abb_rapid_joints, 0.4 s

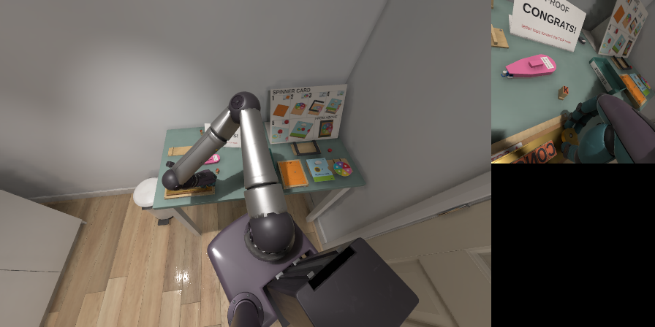R joints 20 71 60 114 89 -92 -12, 426 67 42, 0 0 -100, 20 -98 0, 17, tips 15 31 124, 24 63 125, 6 63 125, -10 41 58, -21 40 53. Torso joints 716. Base. Head -32 56. Camera 3 116 790, 47 -30 -83, -53 -85 0
MoveAbsJ [20.2,70.8,60.2,114.3,88.5,-91.7,-11.9], vmax, fine, tool0;
g_MoveTo 17.4;
Set_thumb [15.0,30.7,124.2];
Set_index [24.0,62.9,125.2];
Set_middle [6.2,63.4,124.6];
Set_ring [-9.8,40.7,58.2];
Set_little [-21.4,39.9,53.0];
Set_torso [716.4];
Set_base [0.0,0.0,0.0];
Set_head [-32.2,55.9];

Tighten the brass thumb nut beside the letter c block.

MoveAbsJ [21.4,75.7,62.6,98.8,110.7,-97.2,13.9], vmax, fine, tool0;
g_MoveTo 2.6;
Set_thumb [16.5,49.7,118.2];
Set_index [22.5,54.0,122.4];
Set_middle [5.5,55.2,121.4];
Set_ring [-9.9,41.5,56.4];
Set_little [-21.3,40.9,51.2];
